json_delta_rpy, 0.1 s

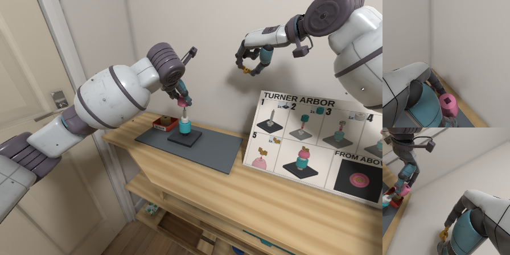R 885 -100 345, 60 9 -79, 38 84 39, 20, tips 22 30 153, 23 85 154, 9 56 78. L 876 147 208, 46 -37 -81, -63 -78 0, 31, tips 21 -23 153, 22 -93 154, 9 -55 79. Base. Head 9 30. Camera 268 13 432, 85 14 -50, 16 -99 0

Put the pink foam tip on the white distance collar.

{"right": {"grip": 0.04}, "left": {"grip": 0.13}}
